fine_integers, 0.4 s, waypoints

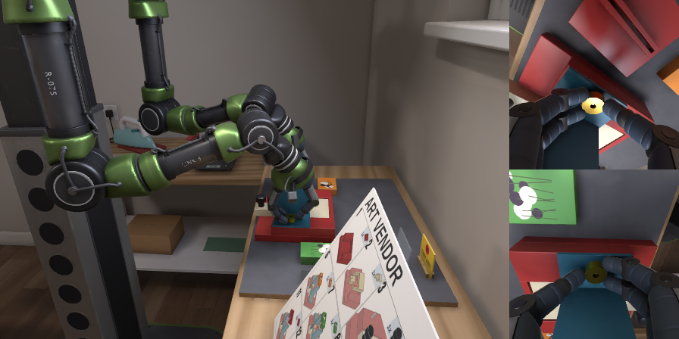R 457 -78 79, -3 22 -97, -99 -11 0, 18, tips 0 -18 144, 12 17 145, -12 17 146. L 458 96 79, 12 -20 -97, 85 52 0, 15, tips 0 18 143, 12 -14 145, -12 -16 145. Base. Camera 479 -817 506, -13 91 -39, 99 12 -5
45651,-7751,7946,-22266,19850,2550,1805,0,-1799,14364,1151,1718,14524,-1152,1715,14559,45773,9639,7909,14319,25624,-1726,1548,0,1760,14331,1151,-1418,14457,-1152,-1578,14543,0,0,0

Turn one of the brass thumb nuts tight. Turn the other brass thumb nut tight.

45464,-7836,7881,-15725,24863,1779,37,0,531,13285,1151,-202,13792,-1152,-381,13728,45794,9627,7924,21160,20900,-2498,0,0,-37,13608,1152,-54,13952,-1152,50,13835,-2,-73,-3
